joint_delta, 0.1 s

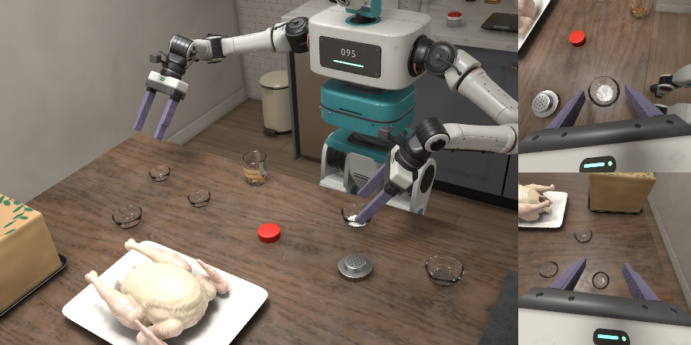R joints 66 65 -47 103 -119 78 34, 604 -387 173, 67 -3 -74, -5 -100 -1, 88. L joints 31 65 -25 116 -90 75 -27, 451 230 57, 26 -52 -81, -89 -46 0, 96. Torso joints 389. Base. Camera 1397 788 892, -61 -58 -55, -64 76 -10

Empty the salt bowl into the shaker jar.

R500500500501500500500500 L499470475487465488497497 B500500500
